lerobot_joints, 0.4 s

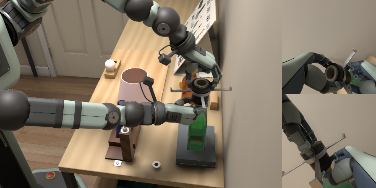R joints 89 -17 47 45 -8 24 30, 661 243 987, 25 95 -20, 97 -25 -1, 14, tips 13 21 104, 13 58 105, 5 38 53, -8 36 47. L joints 135 4 9 76 23 -22 5, 662 246 1050, 0 0 -100, -94 -35 0, 46, tips 13 -10 105, 20 -68 105, 5 -69 105, -8 -34 50. Torso joints 726. Base. Camera 829 -372 1545, -38 67 -64, 89 46 -5
{"right_j1.pos": 89.4, "right_j2.pos": -17.1, "right_j3.pos": 47.0, "right_j4.pos": 45.1, "right_j5.pos": -7.7, "right_j6.pos": 23.6, "right_j7.pos": 29.6, "right_grip.pos": 17, "right_thumb_x.pos": 12.7, "right_thumb_y.pos": 21.2, "right_thumb_z.pos": 104.1, "right_index_x.pos": 13.2, "right_index_y.pos": 57.9, "right_index_z.pos": 104.8, "right_middle_x.pos": 5.5, "right_middle_y.pos": 37.8, "right_middle_z.pos": 52.9, "right_ring_x.pos": -8.2, "right_ring_y.pos": 35.7, "right_ring_z.pos": 47.4, "left_j1.pos": 135.4, "left_j2.pos": 3.9, "left_j3.pos": 8.7, "left_j4.pos": 75.5, "left_j5.pos": 23.4, "left_j6.pos": -22.0, "left_j7.pos": 4.8, "left_grip.pos": 57, "left_thumb_x.pos": 13.2, "left_thumb_y.pos": -10.2, "left_thumb_z.pos": 104.6, "left_index_x.pos": 20.1, "left_index_y.pos": -68.5, "left_index_z.pos": 105.4, "left_middle_x.pos": 5.0, "left_middle_y.pos": -69.0, "left_middle_z.pos": 105.5, "left_ring_x.pos": -8.0, "left_ring_y.pos": -34.0, "left_ring_z.pos": 49.9, "t1.pos": 725.9, "forward.pos": 0.0, "left.pos": 0.0, "turn_left.pos": 0.0}

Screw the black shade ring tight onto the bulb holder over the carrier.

{"right_j1.pos": 89.2, "right_j2.pos": -17.1, "right_j3.pos": 47.0, "right_j4.pos": 44.6, "right_j5.pos": -7.6, "right_j6.pos": 23.2, "right_j7.pos": 29.7, "right_grip.pos": 0, "right_thumb_x.pos": 17.2, "right_thumb_y.pos": 60.2, "right_thumb_z.pos": 84.0, "right_index_x.pos": 19.8, "right_index_y.pos": 19.8, "right_index_z.pos": 83.7, "right_middle_x.pos": 5.5, "right_middle_y.pos": 37.8, "right_middle_z.pos": 52.8, "right_ring_x.pos": -8.2, "right_ring_y.pos": 34.9, "right_ring_z.pos": 48.1, "left_j1.pos": 130.2, "left_j2.pos": 18.0, "left_j3.pos": 5.9, "left_j4.pos": 64.9, "left_j5.pos": -12.7, "left_j6.pos": -37.2, "left_j7.pos": -36.5, "left_grip.pos": 39, "left_thumb_x.pos": 12.6, "left_thumb_y.pos": -30.3, "left_thumb_z.pos": 101.5, "left_index_x.pos": 19.0, "left_index_y.pos": -57.3, "left_index_z.pos": 104.3, "left_middle_x.pos": 5.0, "left_middle_y.pos": -57.5, "left_middle_z.pos": 103.2, "left_ring_x.pos": -8.0, "left_ring_y.pos": -34.0, "left_ring_z.pos": 48.8, "t1.pos": 725.8, "forward.pos": 0.0, "left.pos": 0.0, "turn_left.pos": 0.0}
